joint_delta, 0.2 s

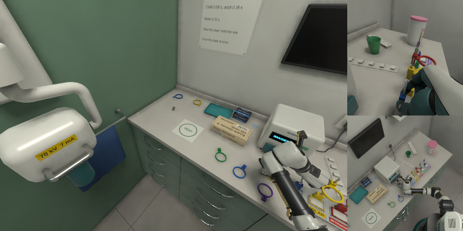R joints 3 37 97 -13 -108 131, 353 -580 99, 29 -38 -88, -66 -74 10, 3, tips 16 34 124, 16 59 126, 7 45 63, -10 43 56, -22 42 51. Torso joints 456. Base. Camera 76 -7 669, 77 -2 -64, -3 -100 0

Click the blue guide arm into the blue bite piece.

R500499499500501500512t500490500i500511499m500500502r500499502l500499501 B500500500
